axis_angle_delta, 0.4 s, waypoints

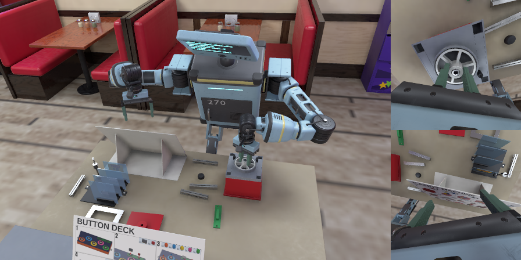R 374 -372 346, 16 7 -98, 42 -91 0, 110. L 391 128 160, 0 0 -100, -50 -86 0, 31. Base. Camera 1418 174 1074, -78 -21 -58, -23 97 -5

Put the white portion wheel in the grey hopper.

right position: 0.0 0.0 0.0
left position: 0.0 0.0 -0.2; rotation: 0.96 -0.24 0.13 0.1; gripper: 4.6
base: 0.0 0.0 0.0
